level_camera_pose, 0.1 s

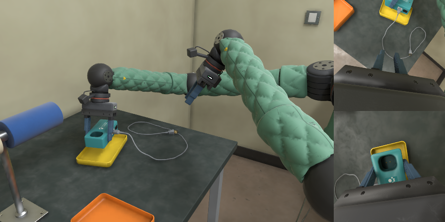R -236 475 831, -6 95 -32, -98 0 18, 70. L 74 333 831, -53 85 3, 6 0 100, 27. Camera 556, 0 41 91, 100 0 0
R441619458494595468402500518070 L518583458447585503506500600027

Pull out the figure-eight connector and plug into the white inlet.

R440623458494595468402500518060 L519583458447585503506500600027
